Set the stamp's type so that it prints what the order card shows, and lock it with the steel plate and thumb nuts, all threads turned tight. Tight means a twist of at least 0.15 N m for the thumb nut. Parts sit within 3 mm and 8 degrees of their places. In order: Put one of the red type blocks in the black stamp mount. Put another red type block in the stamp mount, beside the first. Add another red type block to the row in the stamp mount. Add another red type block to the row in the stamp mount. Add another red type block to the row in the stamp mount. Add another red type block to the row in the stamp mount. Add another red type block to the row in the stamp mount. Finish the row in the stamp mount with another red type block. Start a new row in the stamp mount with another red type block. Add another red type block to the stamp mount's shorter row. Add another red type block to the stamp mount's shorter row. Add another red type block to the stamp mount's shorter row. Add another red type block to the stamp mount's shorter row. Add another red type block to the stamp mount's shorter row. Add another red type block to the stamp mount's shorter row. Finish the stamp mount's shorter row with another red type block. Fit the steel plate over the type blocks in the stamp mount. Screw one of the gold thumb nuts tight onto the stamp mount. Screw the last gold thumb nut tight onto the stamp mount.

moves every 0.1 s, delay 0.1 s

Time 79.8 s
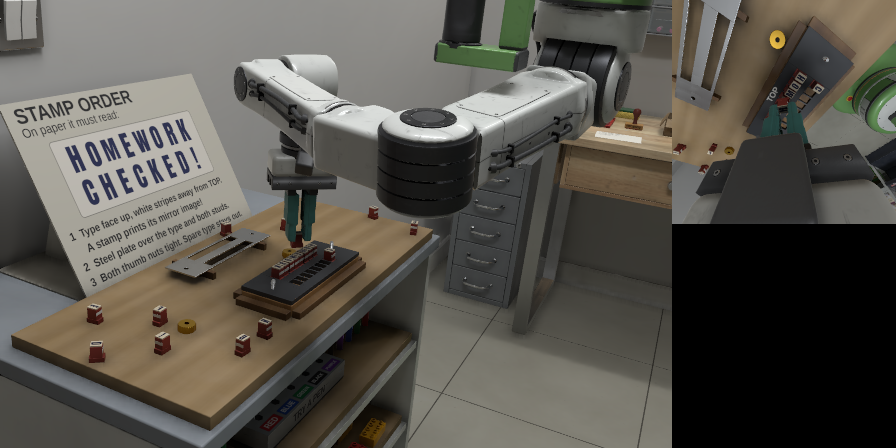C520 R493599495499600500600501510013e525546419

R520500505499545500500
R517502503499536500500
R511504502500525499500
R506503501500513499500
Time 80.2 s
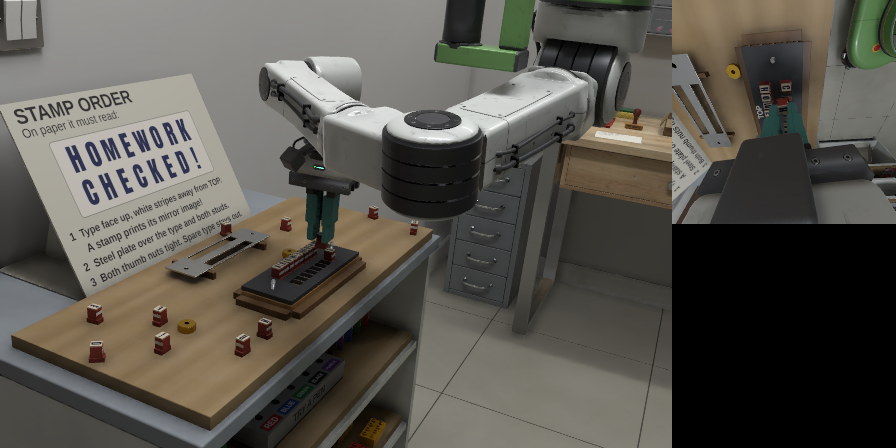C520 R499600496499600500592500461013e525546418

hold
hold
hold
R500506500
